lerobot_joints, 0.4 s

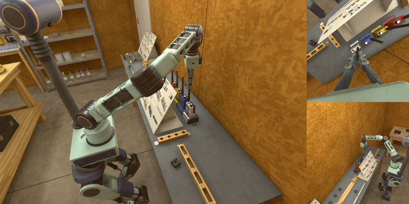R joints -142 -56 -89 75 -56 99 -120, 566 46 1101, -1 1 -100, 34 94 1, 8. Torso joints 330. Base. Camera 183 -639 1590, 19 77 -61, 95 -30 -9
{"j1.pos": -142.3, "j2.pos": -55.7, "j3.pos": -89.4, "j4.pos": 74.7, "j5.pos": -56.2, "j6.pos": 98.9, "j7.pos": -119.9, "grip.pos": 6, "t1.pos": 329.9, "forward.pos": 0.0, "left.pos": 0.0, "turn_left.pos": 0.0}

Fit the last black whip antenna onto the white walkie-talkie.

{"j1.pos": -142.1, "j2.pos": -51.0, "j3.pos": -95.9, "j4.pos": 75.9, "j5.pos": -50.5, "j6.pos": 94.3, "j7.pos": -81.1, "grip.pos": 0, "t1.pos": 329.8, "forward.pos": 0.0, "left.pos": 0.0, "turn_left.pos": 0.0}
